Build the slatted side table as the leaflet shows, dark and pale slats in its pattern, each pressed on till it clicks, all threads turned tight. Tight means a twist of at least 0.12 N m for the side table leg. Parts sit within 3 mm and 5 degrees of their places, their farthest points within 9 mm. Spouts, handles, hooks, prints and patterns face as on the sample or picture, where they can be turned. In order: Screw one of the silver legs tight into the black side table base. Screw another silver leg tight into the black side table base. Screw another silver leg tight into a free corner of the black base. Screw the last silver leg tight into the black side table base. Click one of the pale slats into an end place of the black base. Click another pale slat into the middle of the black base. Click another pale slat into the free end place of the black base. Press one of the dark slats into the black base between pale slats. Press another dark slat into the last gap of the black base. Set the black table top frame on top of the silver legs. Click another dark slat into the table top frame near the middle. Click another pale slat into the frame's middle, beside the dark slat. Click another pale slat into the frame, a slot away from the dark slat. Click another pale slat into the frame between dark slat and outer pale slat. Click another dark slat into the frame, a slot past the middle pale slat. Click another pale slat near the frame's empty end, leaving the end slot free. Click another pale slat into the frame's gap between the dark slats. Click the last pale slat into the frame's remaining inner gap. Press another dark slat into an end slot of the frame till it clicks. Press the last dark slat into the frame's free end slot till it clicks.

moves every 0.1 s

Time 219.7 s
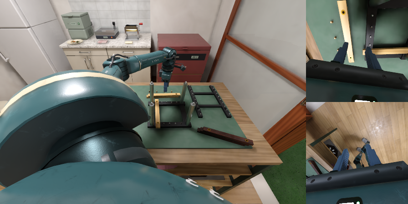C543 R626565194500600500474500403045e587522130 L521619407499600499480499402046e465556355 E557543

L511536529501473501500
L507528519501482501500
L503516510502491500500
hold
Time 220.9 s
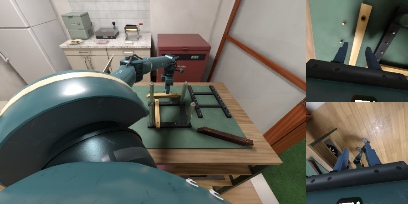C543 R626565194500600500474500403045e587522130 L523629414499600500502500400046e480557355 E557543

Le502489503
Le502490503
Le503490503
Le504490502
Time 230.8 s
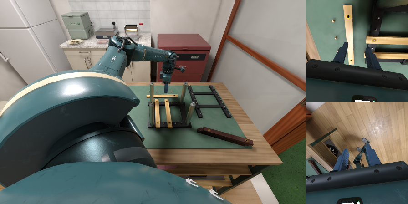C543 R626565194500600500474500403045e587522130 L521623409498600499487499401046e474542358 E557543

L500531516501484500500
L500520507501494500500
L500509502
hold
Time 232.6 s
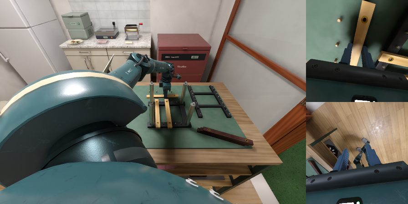C543 R626565194500600500474500403045e587522130 L520639413498600500502500400024e484554355 E557543

hold
hold
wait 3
L501484500500499500500
L502467499500498500500
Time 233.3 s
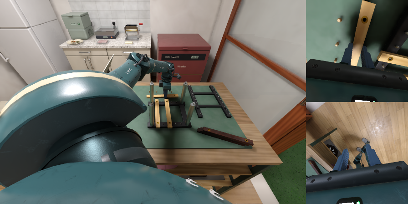C543 R626565194500600500474500403045e587522130 L520637413498600500502500400023e483552356 E557543

L505450498500495500500
L508441495500493500500
L510436495500491500500
L511437495499490500500
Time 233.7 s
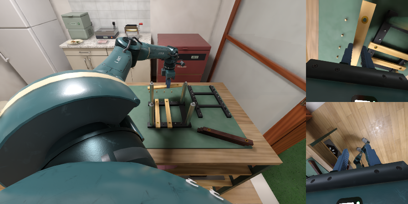C543 R626565194500600500474500403045e587522130 L524614412499600501512501401023e476539358 E557543

L512438494499489500500e498472498
L514441491500486500500
L519454486500478500500
L524470480500470501500
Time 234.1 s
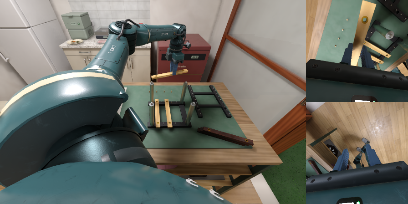C543 R626565194500600500474500403045e587522130 L529592409499600501529501404023e476529357 E557543

L524486476499465501500
L521496472500464500500
L515500469500463499500
L510500467500462500500
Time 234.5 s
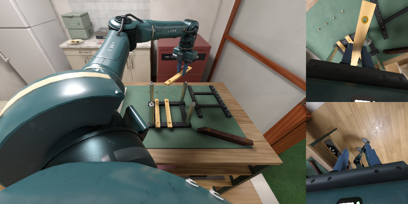C543 R626565194500600500474500403045e587522130 L539586397499600501576502435023e476526356 E557543

L505500464499462500500
L500502462499463500500e483495499
L495509465500466500500
L493520469500471500500
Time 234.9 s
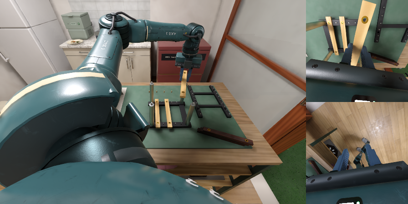C543 R626565194500600500474500403045e587522130 L539588382499600501598501482023e469525356 E557543

L495540480499482500500
L497555490499492500500
L499564497500497500500
L500561500e512515502
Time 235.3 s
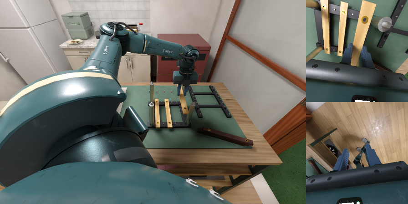C543 R626565194500600500474500403045e587522130 L537609376499600500600501499023e469531357 E557543

L500549501
L500535500
L500519500
L500506500
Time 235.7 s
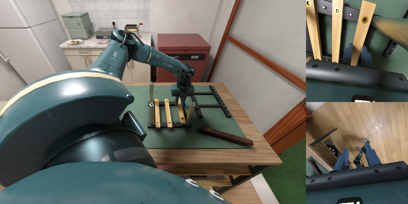C543 R626565194500600500474500403045e587522130 L537625376499600501600501499023e473536358 E557543

hold
hold
hold
L500510501
L500519501499500500500e504513501
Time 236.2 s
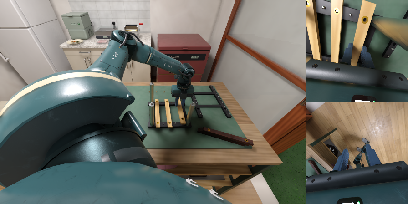C543 R626565194500600500474500403045e587522130 L537625376499600501600501499023e474536358 E557543

L500519500e505513500
L501513500e503508499
L501510500
L500509500
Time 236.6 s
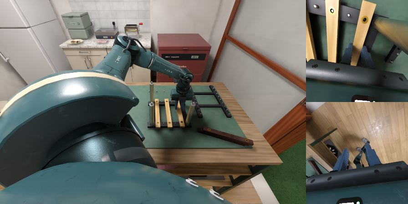C543 R626565194500600500474500403045e587522130 L538632376499600500600501498023e475540358 E557543

L500506500
hold
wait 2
L500503500
L500505500
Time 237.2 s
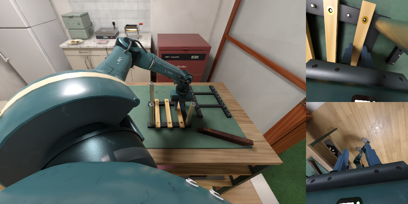C543 R626565194500600500474500403045e587522130 L538634376499600499600501498023e476541358 E557543

L500508500
L500510501
L500512500
L500513500
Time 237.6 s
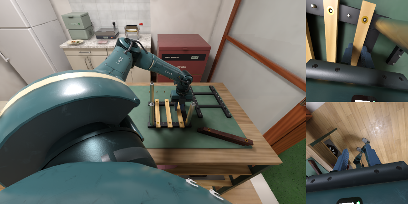C542 R626565194500600500474501403045e588522131 L538634377499600500600501499023e477541358 E557543

hold
hold
L500507500500500500510
L500502500500500500508
L500501500
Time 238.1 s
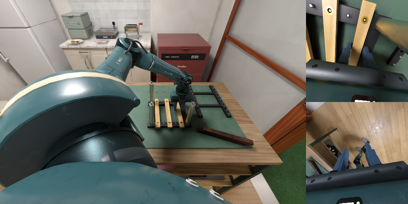C543 R626565194500600500474500403045e587522130 L537635376498600500600502498031e476541357 E557543

hold
hold
hold
hold
